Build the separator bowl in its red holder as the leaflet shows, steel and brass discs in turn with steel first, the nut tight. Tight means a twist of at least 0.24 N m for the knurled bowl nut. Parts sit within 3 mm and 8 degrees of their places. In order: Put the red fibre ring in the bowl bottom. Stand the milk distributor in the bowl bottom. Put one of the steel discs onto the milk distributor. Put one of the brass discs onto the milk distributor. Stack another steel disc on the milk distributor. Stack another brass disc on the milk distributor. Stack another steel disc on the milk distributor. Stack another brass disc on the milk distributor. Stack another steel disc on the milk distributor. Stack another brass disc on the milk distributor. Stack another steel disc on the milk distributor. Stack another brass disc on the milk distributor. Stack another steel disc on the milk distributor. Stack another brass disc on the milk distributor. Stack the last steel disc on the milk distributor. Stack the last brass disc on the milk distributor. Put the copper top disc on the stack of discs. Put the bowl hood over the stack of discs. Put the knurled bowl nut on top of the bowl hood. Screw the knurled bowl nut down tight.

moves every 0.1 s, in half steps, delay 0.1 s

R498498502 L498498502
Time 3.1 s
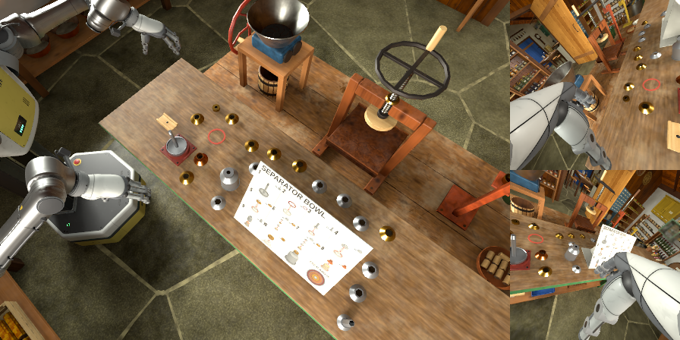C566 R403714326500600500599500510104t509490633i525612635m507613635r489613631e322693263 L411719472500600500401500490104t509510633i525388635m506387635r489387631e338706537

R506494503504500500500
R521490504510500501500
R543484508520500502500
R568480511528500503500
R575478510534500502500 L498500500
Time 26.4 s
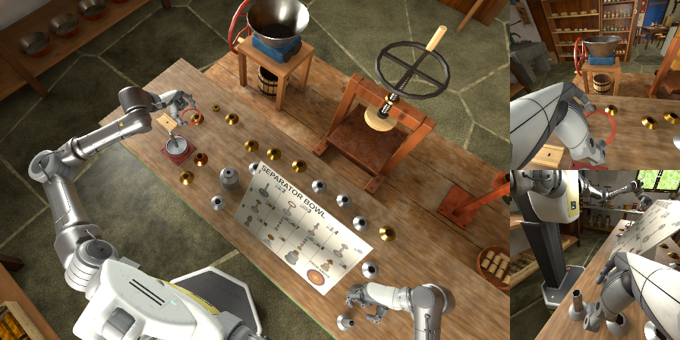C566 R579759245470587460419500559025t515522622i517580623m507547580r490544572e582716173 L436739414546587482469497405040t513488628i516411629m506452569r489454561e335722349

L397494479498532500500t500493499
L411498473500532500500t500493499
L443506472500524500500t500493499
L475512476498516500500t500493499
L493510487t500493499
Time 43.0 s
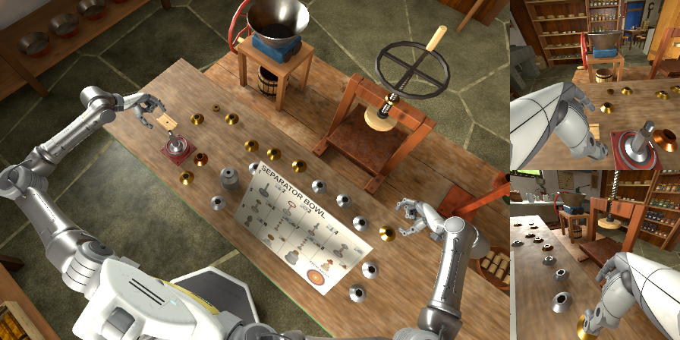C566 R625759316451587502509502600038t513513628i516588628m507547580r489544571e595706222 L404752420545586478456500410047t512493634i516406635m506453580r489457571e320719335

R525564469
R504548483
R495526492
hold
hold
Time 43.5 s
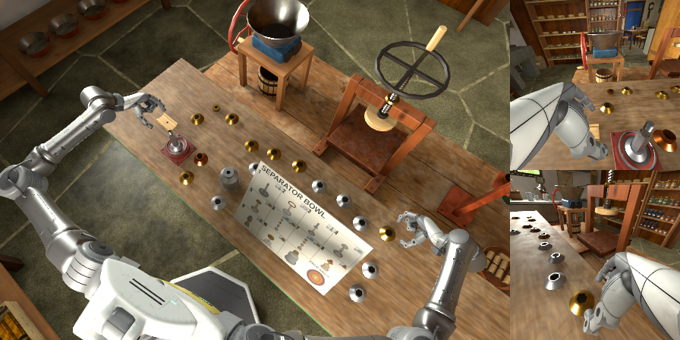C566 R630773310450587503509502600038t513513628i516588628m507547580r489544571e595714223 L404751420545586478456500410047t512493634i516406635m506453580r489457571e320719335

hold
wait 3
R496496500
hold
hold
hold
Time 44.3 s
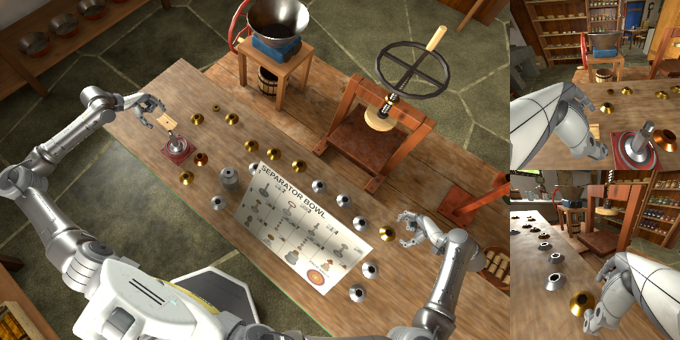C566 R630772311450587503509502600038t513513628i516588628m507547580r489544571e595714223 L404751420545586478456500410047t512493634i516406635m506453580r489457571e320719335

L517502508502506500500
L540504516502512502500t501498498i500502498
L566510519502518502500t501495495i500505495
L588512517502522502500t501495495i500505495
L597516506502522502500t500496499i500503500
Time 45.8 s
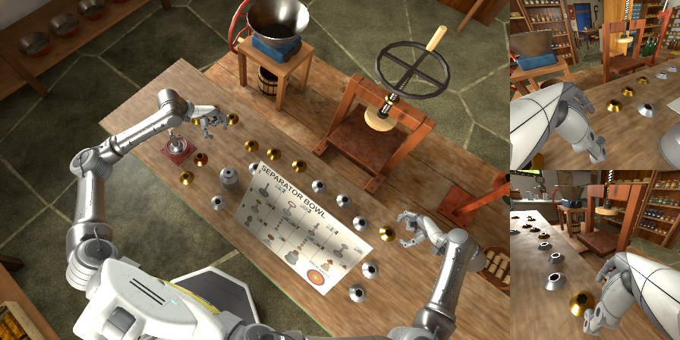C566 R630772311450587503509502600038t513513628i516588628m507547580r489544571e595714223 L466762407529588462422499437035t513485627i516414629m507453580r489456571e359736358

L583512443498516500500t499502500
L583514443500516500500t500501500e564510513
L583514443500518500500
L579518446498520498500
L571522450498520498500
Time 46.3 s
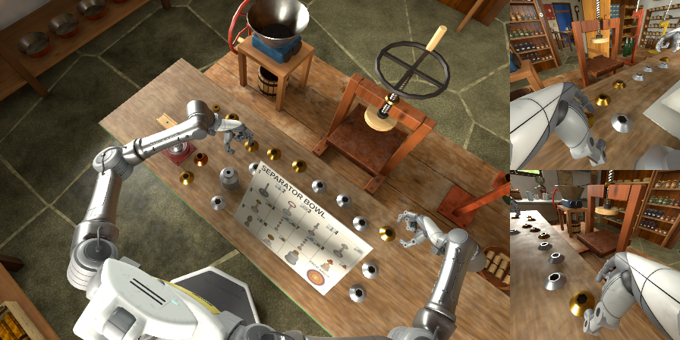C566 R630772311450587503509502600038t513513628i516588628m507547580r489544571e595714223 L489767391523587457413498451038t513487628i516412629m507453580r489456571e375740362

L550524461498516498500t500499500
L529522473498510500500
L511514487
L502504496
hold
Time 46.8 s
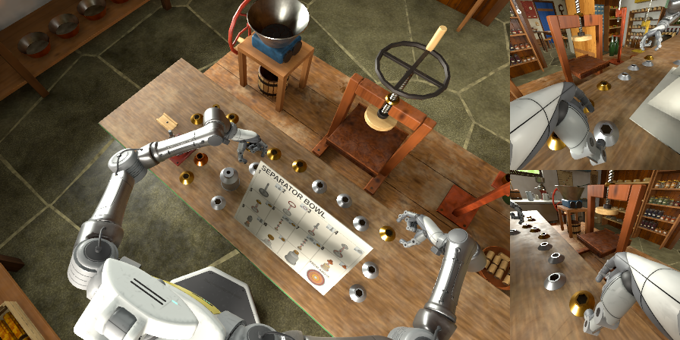C566 R630772311450587503509502600038t513513628i516588628m507547580r489544571e595714223 L499772384518587453408497460037t513486628i516412629m507453580r489456571e387744362

hold
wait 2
L494498501
hold
L496498500
hold
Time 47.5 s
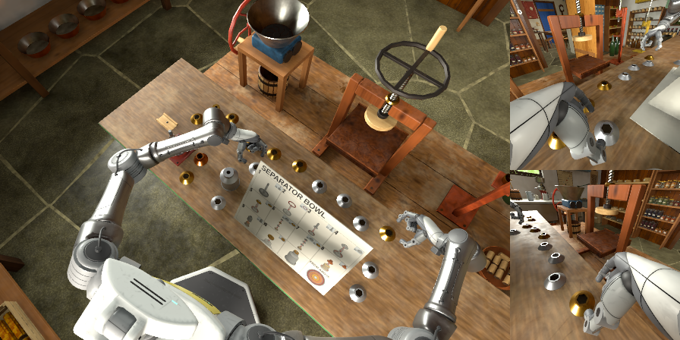C566 R630772311450587503509502600038t513513628i516588628m507547580r489544571e595714223 L498772384518587453408498460037t513486628i516412629m507453580r489456571e387744362

hold
L501512492
L504528481500502498500
L505540475
L507540475
L506536477
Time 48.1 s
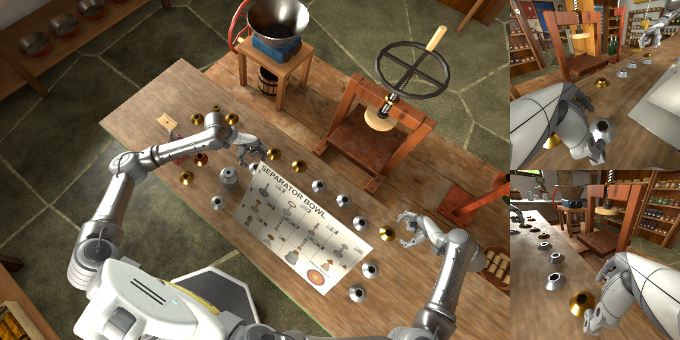C566 R630772311450587503509502600038t513513628i516588628m507547580r489544571e595714223 L500778381518586453408498461037t513486628i516412629m507453580r489456571e387747360

L504526481t500499498i500502498
L501514490t501496495i500505495
L499514494t501495496
L498512498500500500500i501506497
Li501506499
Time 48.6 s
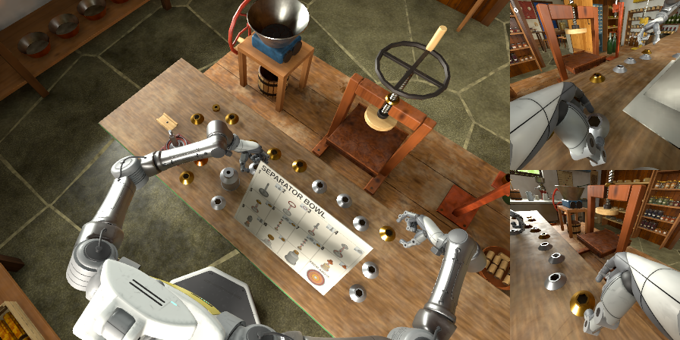C566 R630772311450587503509502600038t513513628i516588628m507547580r489544571e595714223 L501783378518586453408498461032t514483623i516416624m507453580r489456571e387751358

L496506498t500498500
Lt499497503i500505499
Lt501486502i502514496m500500497r500500497
L494502499t501476498i503523492
R498498500 L484490504500502500500t502473495i504526490m500500496r500500497
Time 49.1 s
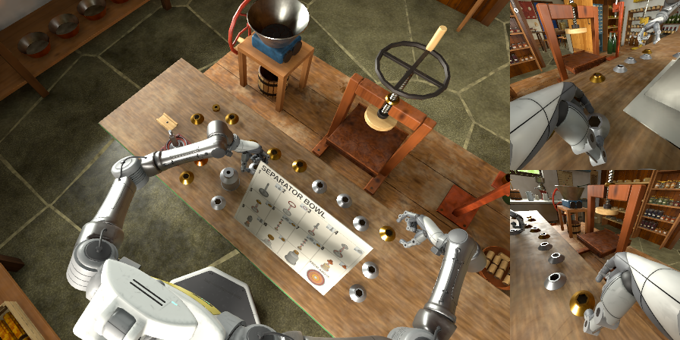C566 R630772311450587503509502600038t513513628i516588628m507547580r489544571e595714223 L501783378518587453408498461031t514482623i517418624m507453579r489456571e387751358

L469472509500504500500t502473493i504527489m500500497r500500497
L446450524500508498500t502472491m500500497r500500497
L427438532500512498500t502471491m500500497r500500497
L417436537500512500500t502472491m500500497r500500497
L416436539500512500500t502472491m500500497r500499497
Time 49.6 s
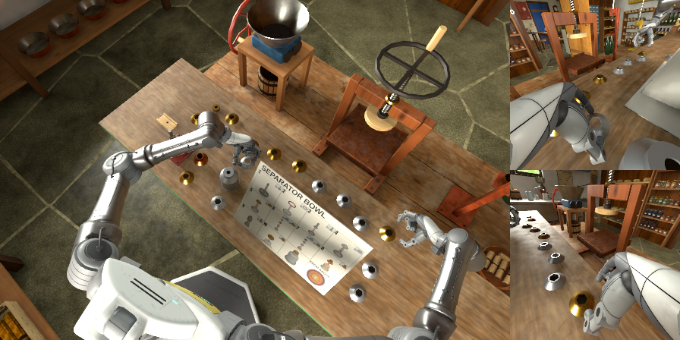C566 R630773311450587503509502600038t513513628i516588628m507547580r489544571e595714223 L493776382516587453406498465030t514482625i516419624m507453574r489456566e380745360

L416436539500512500500t502472491i504526490m500500497r500499497
L416436539500510500500t502472491m500500497
L415434537498510500500t502472492m500499497r500499498
L415432537498510500500t502472492
L415434537500510500500t502472491r500499499
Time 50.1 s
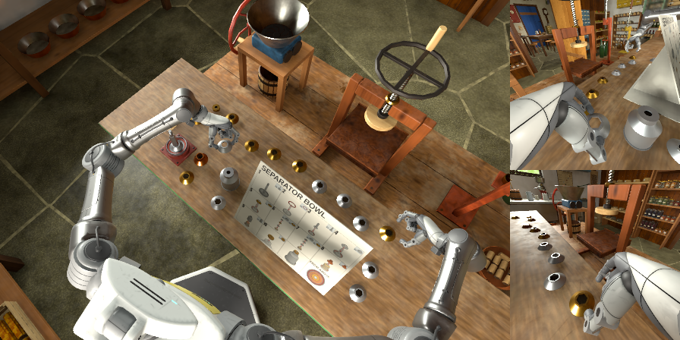C566 R630772311450587503509502600038t513513628i516588628m507547580r489544571e595714223 L469758393511587451403499475031t514482625i516418624m507452569r489455562e368734362

L413438537500508500500t502472491r499499499
L409444538498508500500t502472491
L405450538498508502500t502472491e478456502
L403458538500506502500t502472491e478460500
L399466537500506500500t502472491e480468498
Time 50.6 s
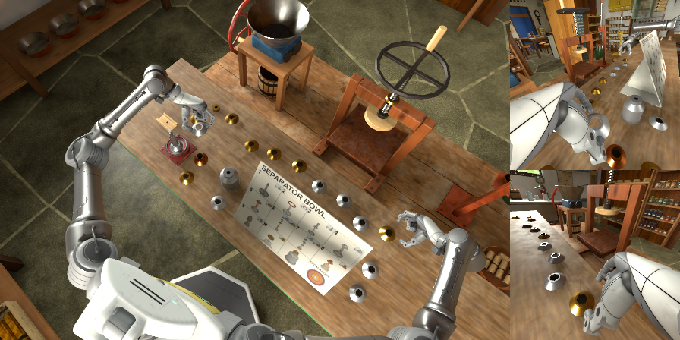C566 R630772311450587503509502600038t513513628i516588628m507547580r489544571e595714223 L445743403508587451402498482031t514482625i516418624m507452568r488454560e360723362

L399478531500506500500t502472491e479474496
L404490524500506500500t502472491
L427502510t502472491
L453510495t502472491
L475510491498502502500t502472491
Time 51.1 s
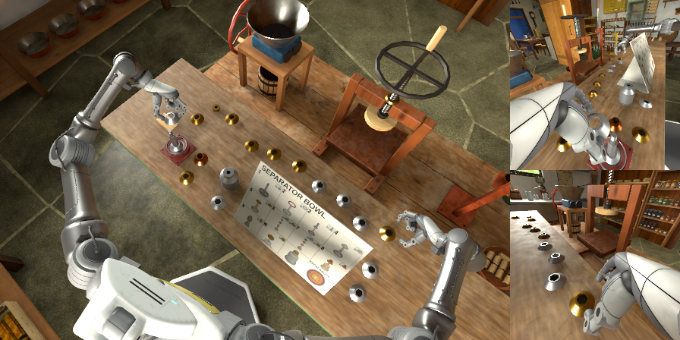C566 R630772311450587503509502600038t513513628i516588628m507547580r489544571e595714223 L421739410506587451401499486031t514482625i516418624m507452568r488454560e352717360

Lt502472491
Lt502472491
Lt502472491
Lt502472491
Lt502472491
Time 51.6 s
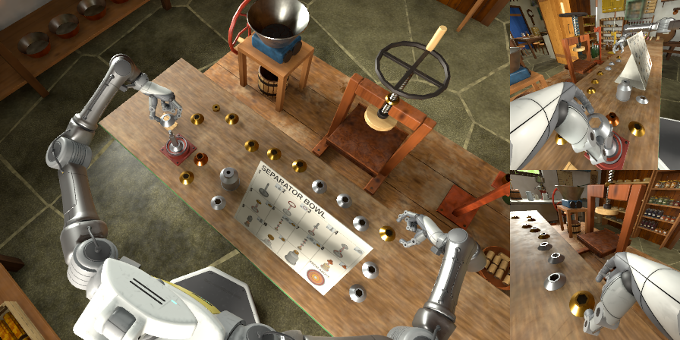C566 R630772311450587503509502600038t513513628i516588628m507547580r489544571e595714223 L418740409505586450401498487031t514482625i516418624m507452568r488454560e350718359

Lt502472491
L500498496t502472491
Lt502472491i505526491
Lt502472491
Lt502472491
Lt502472492
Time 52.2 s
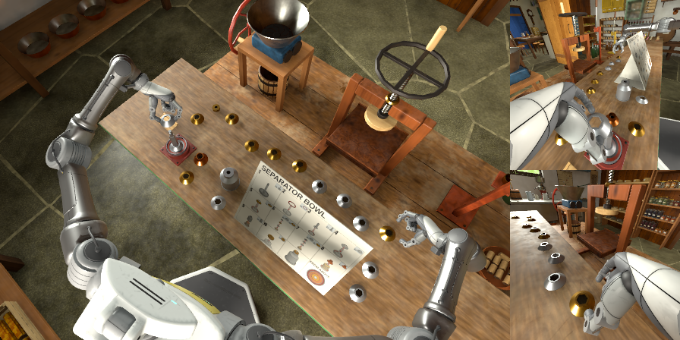C566 R630772311450587503509502600038t513513628i516588628m507547580r489544571e595714223 L418740409505586450401498487030t514482625i519418625m507452568r488454560e350718359

L501502488t502473492
L503506470t502473491
L504520459t502473491
L502544464t502472492
L501562476t503473492
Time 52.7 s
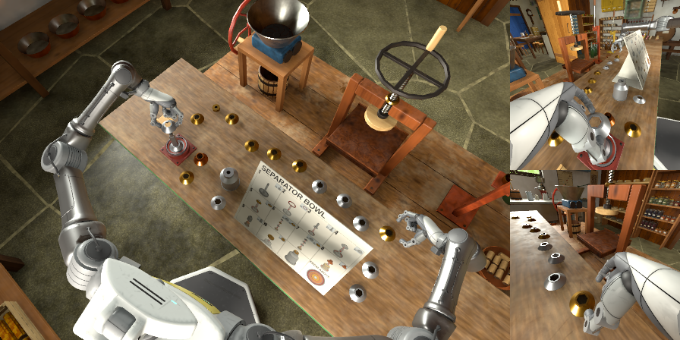C566 R630772311450587503509502600038t513513628i516588628m507547580r489544571e595714223 L419744403505587450401498487030t514482624i519418625m507452568r488454560e346720357

L501566488t503473492
L500560496t503473492
L498552498t503473492
L498550498t503473492
L500556498t503473492
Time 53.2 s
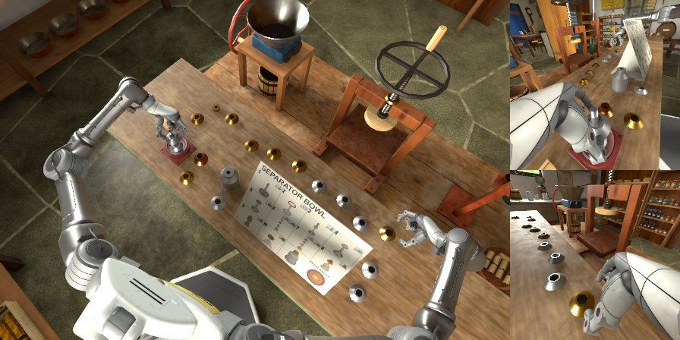C566 R630772311450587503509502600038t513513628i516588628m507547580r489544571e595714223 L420760401505586450401498487030t514481624i519418625m507452568r488454560e344728353

L498558498t503473492
L500548498t504473492
L500532498t501486497i500514496
L498516498t500499500i500500501
Lt500501501i500499501
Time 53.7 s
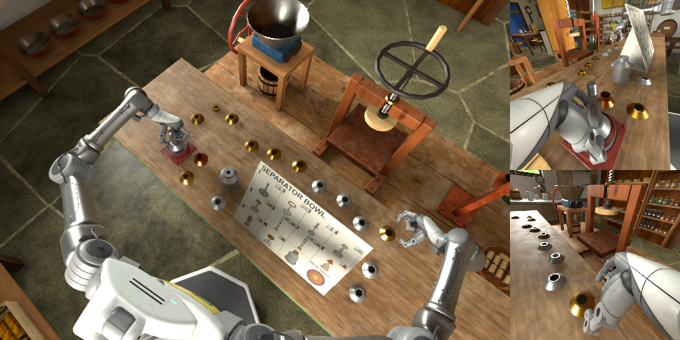C566 R630772311450587503509502600038t513513628i516588628m507547580r489544571e595714223 L420773401505586450401498487030t514482624i518418625m507452568r488454560e345734352

Li501499501
Li501498501
Lt499505504i499494505m500501505r500502505
L498486502t498508506i498493506m500502508r501501506e505488508
L497464508t499506504m500502508r501501506
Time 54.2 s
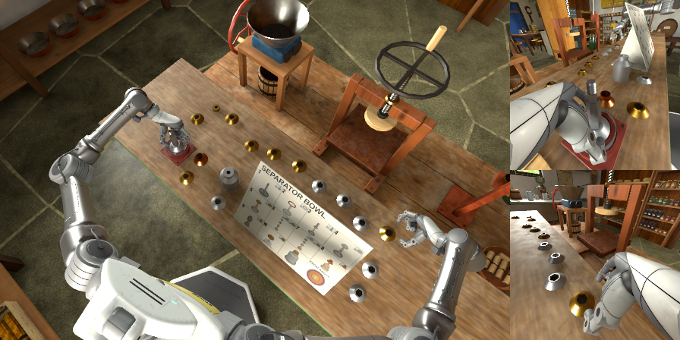C566 R630772311450587503509502600038t513513628i516588628m507547580r489544571e595714223 L420773401505586450401498487036t513485628i519413629m507453571r489455563e345735352

L503444528502500500500t499505502i498498502m500500506r500501506
L513436551504496502500t500501500i499499500m500499504r500501505
L538448560504492504500t501497497i499502498m500499503r500501504
L568470555506488503500t501491496i500504499m500500501r500500501
L592492535506486503500t501498498i500500499m500500501r500500501
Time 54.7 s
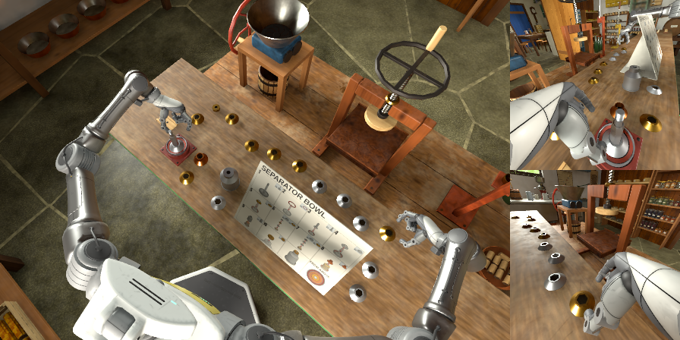C566 R630772311450587503509502600038t513513628i516588628m507547580r489544571e595714223 L425760412506588452402497483039t513488629i516411631m507453580r489456571e353727359

L604504513506486501500t500497500i500503500
L606512497504488500500t500492500i501510499m500500498r500500498
L607514485504490500500t500501500i500499500m500500501r500501500
L606514479504490500500t500497499i501503499m500500499r500500499e551516509
L606514475502488500500t500493498i501507498m500500497r500500497e551514507
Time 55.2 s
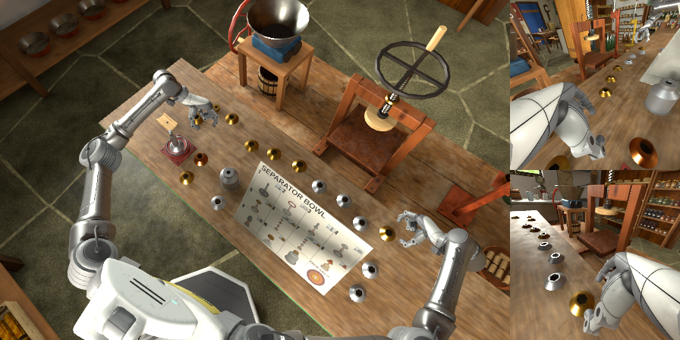C566 R630772311450587503509502600038t513513628i516588628m507547580r489544571e595714223 L451761415509589455404496473029t514480628i517418631m507453579r489457570e369730364

L606514473502488498500t500490498i501511498e555518506
L606514471502490498500t499507500i499493499m500500502r500500502e559520504
L605514469502488498500t498511501e563518504
L606510471500488498500i499490500
L606510471500488496500
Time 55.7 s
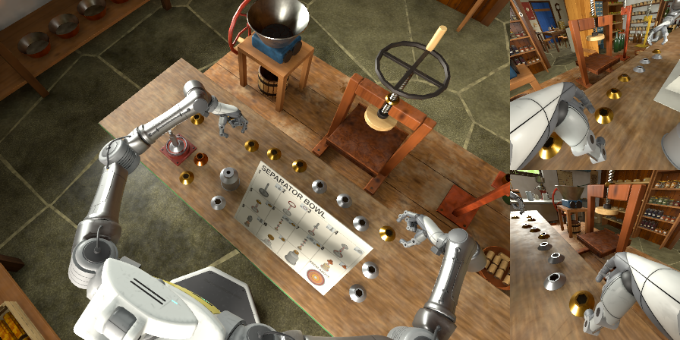C566 R630772311450587503509502600038t513513628i516588628m507547580r489544571e595714223 L482765408514589457407496463036t513485627i516413629m507453580r489457571e383733365

L604512473500486496500
L604512475498484496500
L600516480495480494500
L583520481497482494500
L557524484498486496500
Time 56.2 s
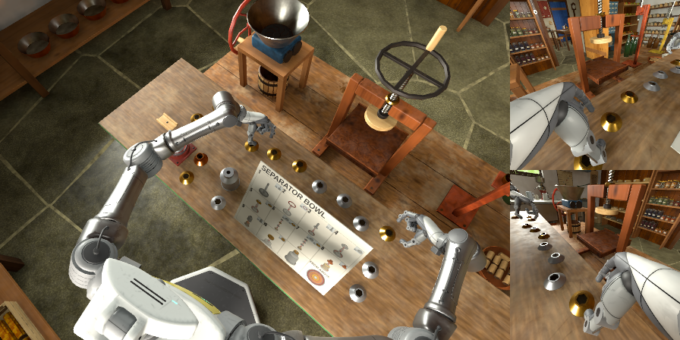C566 R630773311450587503509502600038t513513628i516588628m507547580r489544571e595714223 L508768403521588457413497451037t513486628i516412629m507453580r489456571e402737364

L531518487498490496500
L509510493
hold
hold
hold
L501512492
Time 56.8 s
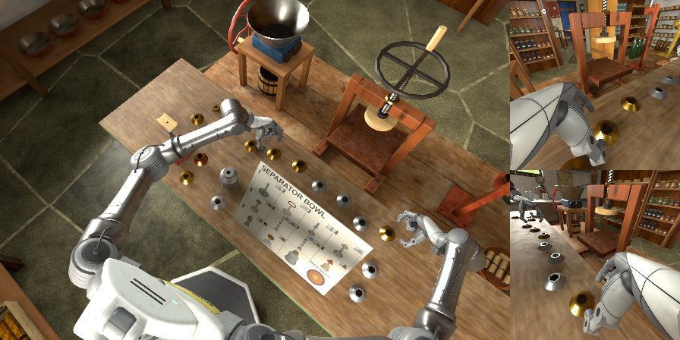C566 R630772311450587503509502600038t513513628i516588628m507547580r489544571e595714223 L517772401526586457416498445037t513486628i516412629m507453580r489456571e407740362

L506528483
L510538477
L510540477500502500500
L508534479
L506526483t501498498i500502498
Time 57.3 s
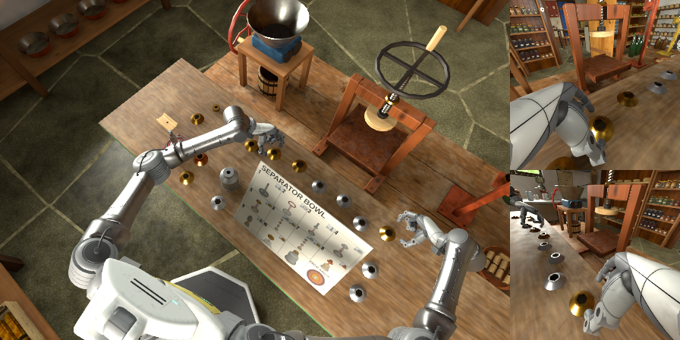C566 R630772311450587503509502600038t513513628i516588628m507547580r489544571e595714223 L519780397526586457416498446038t513486628i516412629m507453580r489456571e408744360

L503514490t501494495i500505495
L499516494i500505495
L500512498t501496497i500505497
Li500505499
Lt499497504i500506500m500500499r500500499
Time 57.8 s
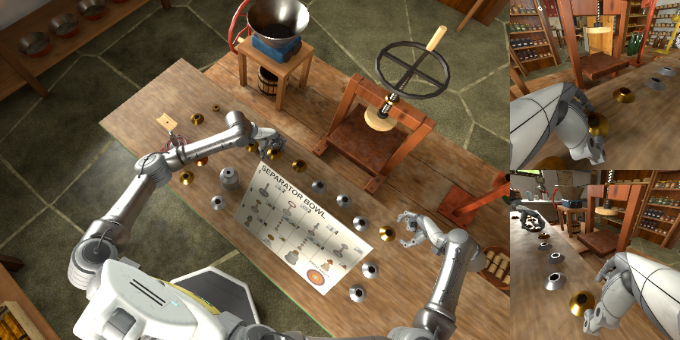C566 R630772311450587503509502600038t513513628i516588628m507547580r489544571e595714223 L520783394525586457416498446031t514482622i517417623m507453580r489456571e409746359

Lt501485502i502514497m500500497r500500497
Lt502475498i504523492m500500496
L494506497t502473495i504526490r500500497
L486492499502498498500t502473493i504527489m500500497r500500497e484496506
L472472503502496498500t502473493m500500497r500500497e469492509
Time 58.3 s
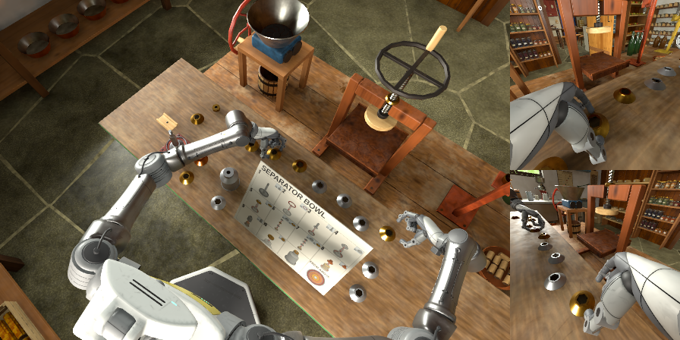C566 R630772311450587503509502600038t513513628i516588628m507547580r489544571e595714223 L520783395525587457416497446030t514481625i517417624m507453577r489456568e409746359

L446450506500492498500t502472492m500500497r500500497
L424440508500490498500t502472492m500500497r500499497
L412440509500490500500t502472492m500500497r500499497
L410442509500492500500t502472492m500500497r500499497
L408444508498494500500t502472493i504526490m500500497
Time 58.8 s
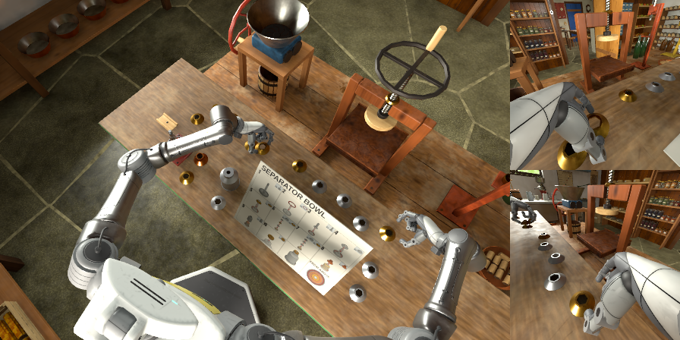C566 R630772311450587503509502600038t513513628i516588628m507547580r489544571e595714223 L506772397529587460420499440030t514482625i517418624m507453572r489456563e392744362

L406446506498494500500t502472493m500499497r500499498
L406446506498494500500t502472492
L404448506498494500500t502472492r500498499
L404450504498496500500t502472492
L404450504498496500500t502472492
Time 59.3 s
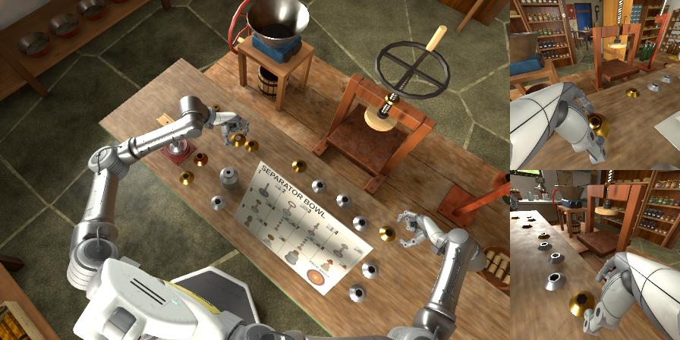C566 R630772311450587503509502600038t513513628i516588628m507547580r489544571e595714223 L482758399532587461424499435031t514482626i517418624m507452568r489454560e370738361

L404452506500496500500t502472492
L402456508500496500500t502472492
L400460508t502472492
L398462509498498500500t502472492
L397466511498496500500t502472492e433458473
